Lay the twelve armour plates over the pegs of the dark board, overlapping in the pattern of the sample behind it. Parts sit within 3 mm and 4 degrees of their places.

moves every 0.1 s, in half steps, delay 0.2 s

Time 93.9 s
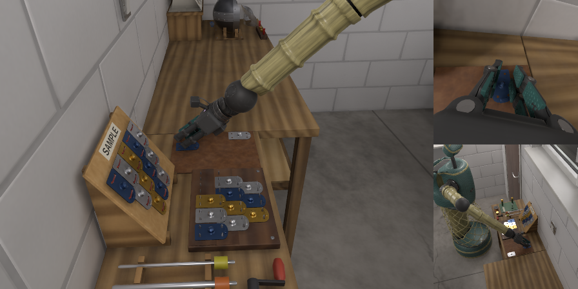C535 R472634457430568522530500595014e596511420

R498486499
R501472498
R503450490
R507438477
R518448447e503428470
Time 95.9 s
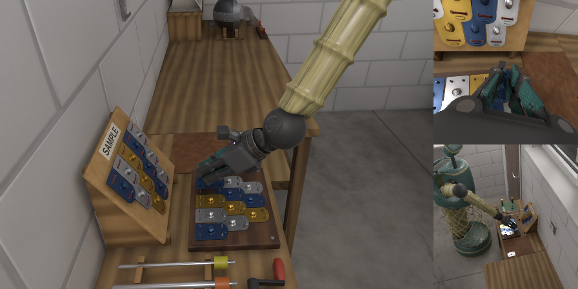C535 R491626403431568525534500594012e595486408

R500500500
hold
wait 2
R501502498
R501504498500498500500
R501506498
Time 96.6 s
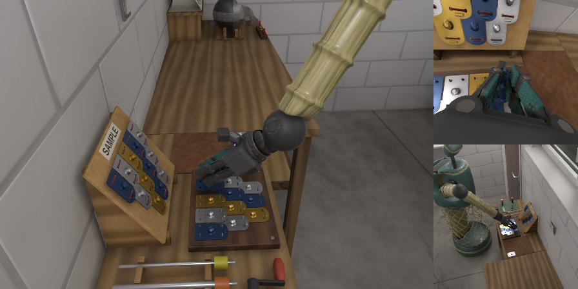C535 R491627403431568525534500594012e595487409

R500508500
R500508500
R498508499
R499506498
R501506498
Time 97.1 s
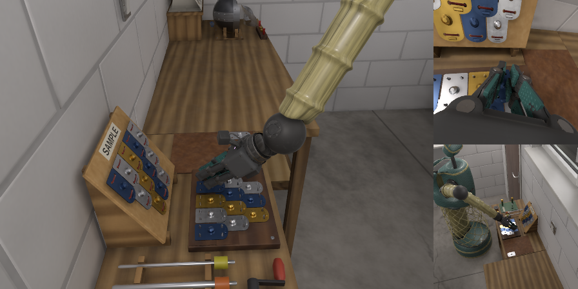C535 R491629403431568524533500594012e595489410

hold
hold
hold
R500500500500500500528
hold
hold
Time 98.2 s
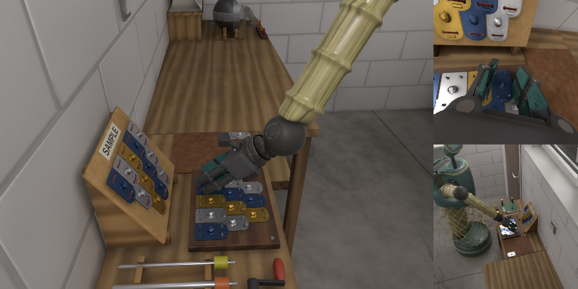C535 R491630403431568524533500594040e595490410

R516464545e541476502
R526476573500502500500e556490515
R530488593
R532498602501502498500
R533498604
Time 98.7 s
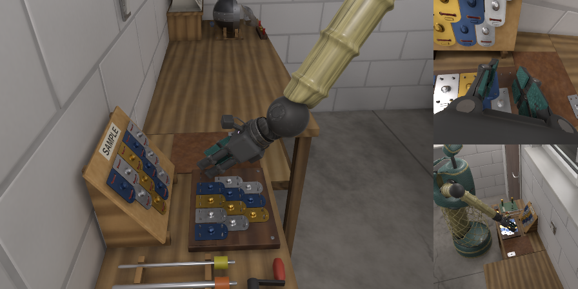C535 R494622412431568524533500594040e602484410

R534498602
R534498600500502500500
R534500600
R532500602501502498500
R532500602
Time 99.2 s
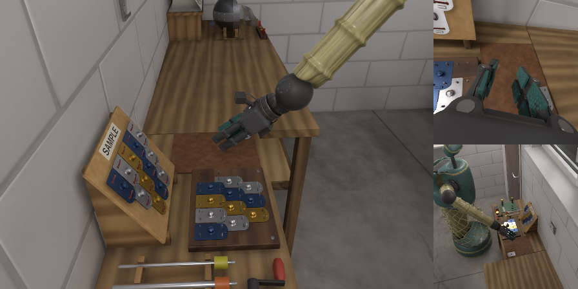C535 R503622439431568525534500594040e620490418

R531500597500502500500
R529510582
R521520563
R510526536
R504526514
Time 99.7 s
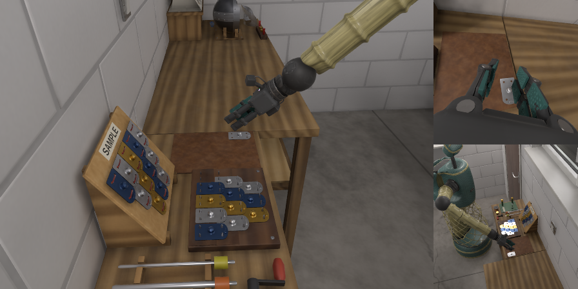C535 R512623465432569525535501594040e632499423

R502518501
R501512496
R499504498
R499502498
hold
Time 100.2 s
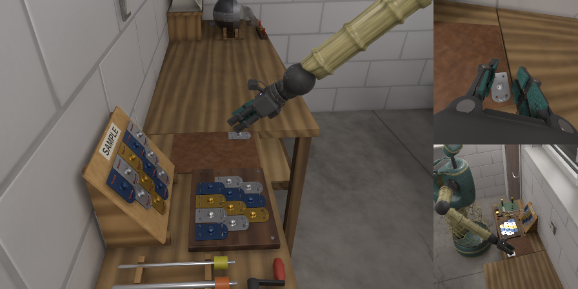C535 R514629470432569525535500594040e634505426

hold
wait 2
R498506499
R498514499
R498520499
R501518498
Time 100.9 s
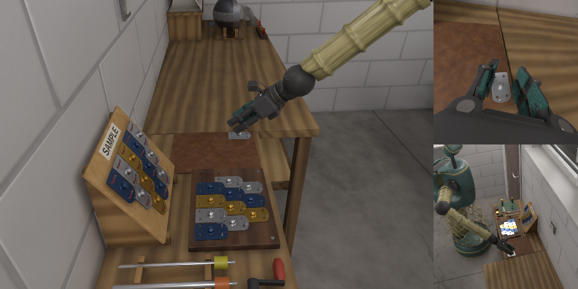C535 R513630470432569525535500594040e634506426

R501510498
R499506498
hold
hold
hold
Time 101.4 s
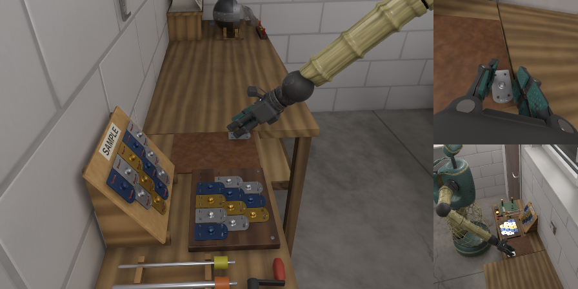C535 R513634470432569525535500594040e633509427

R500498500500500500460
hold
hold
R501500498
R501498498
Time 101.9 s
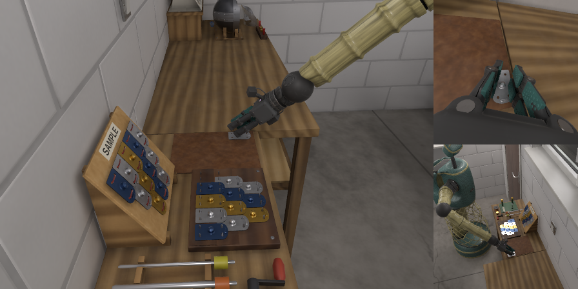C535 R513634470432569525535500594012e633510427

R501486498
R499470498
R497448489
R489436474
R478448443e466432469
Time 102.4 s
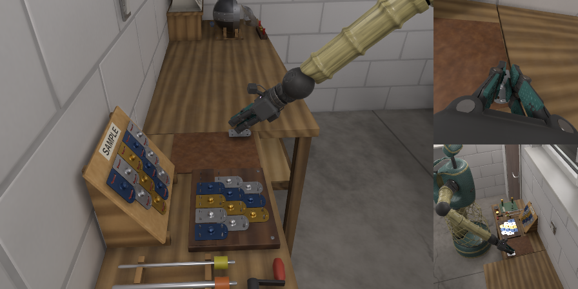C535 R513630470432569525535500594012e634507427

R464468414
R456488397
R455496392500498500500
R457500393
R457500393e432470471
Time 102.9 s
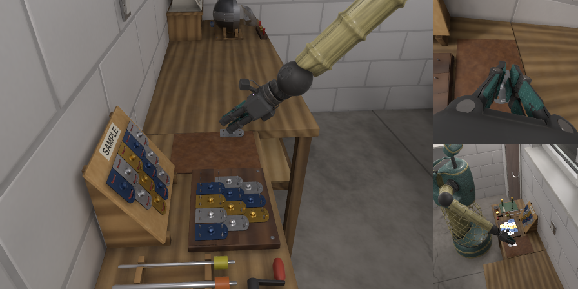C535 R505621451432569526535500593012e625492419

R457500393
R457500395498498499500
R465504410
R472510429500498500500
R482518455
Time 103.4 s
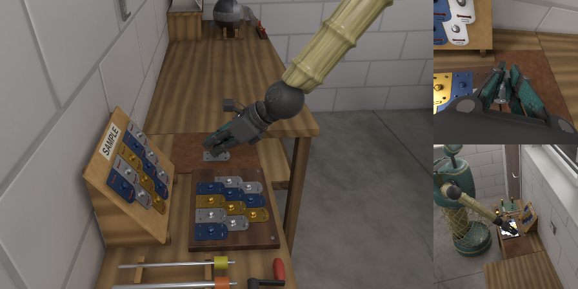C535 R494621423432569525534500594012e607485412

R490522478e472512496
R498520493e487512502
R501512498e496510505
R500504500e501506504
R500502500e499504502
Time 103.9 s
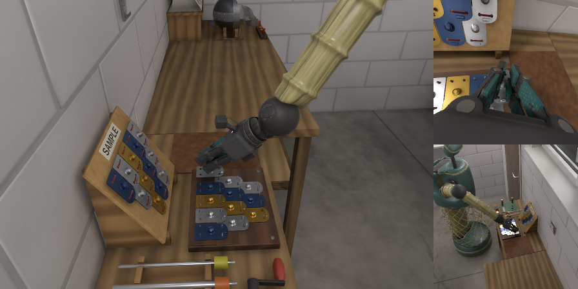C535 R490626415432569524534500594012e598486409

Re500502500
hold
hold
hold
R500502500
R501504498500502500500
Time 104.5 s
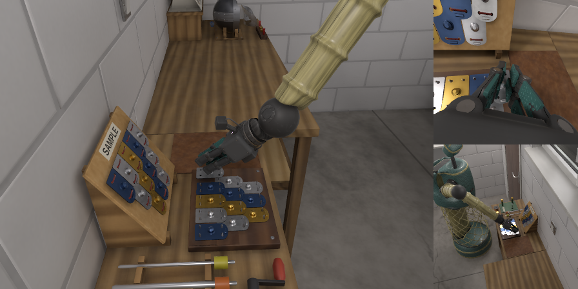C535 R490626415432569524533500594012e598487410

R499508498
R499510498
R500510500
R500506500
R500504500
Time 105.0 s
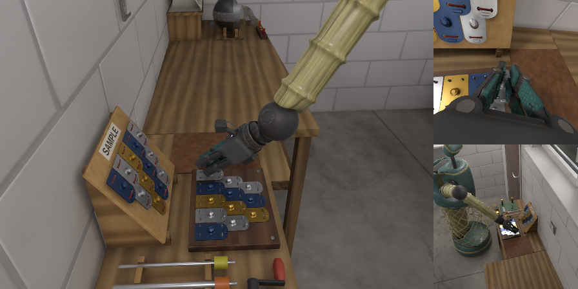C535 R490628415432569525534500594012e597489410

R500504500
hold
R501502498
hold
hold
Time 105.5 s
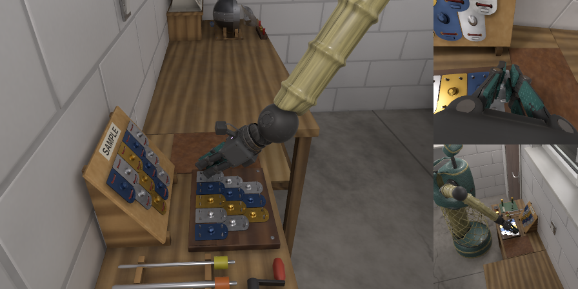C535 R490630415432569525534500594012e597490411

R498500499500500500528
hold
hold
hold
hold
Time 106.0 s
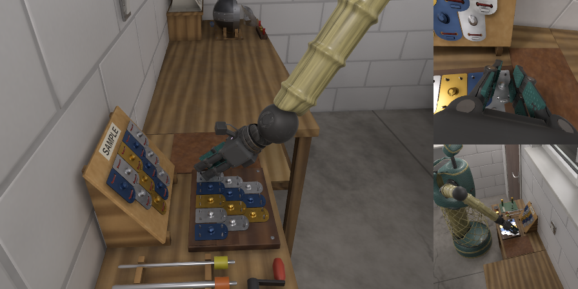C535 R490630415432569525534500594037e597490411

hold
R501494498
R501484498
R502468499
R505450497
R517436493
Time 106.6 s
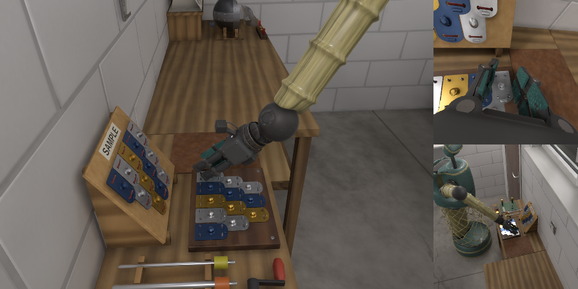C535 R490628415432569525534500594040e597489411

R533430487
R547430483e549432469
R556434480
R554444479
R543460484
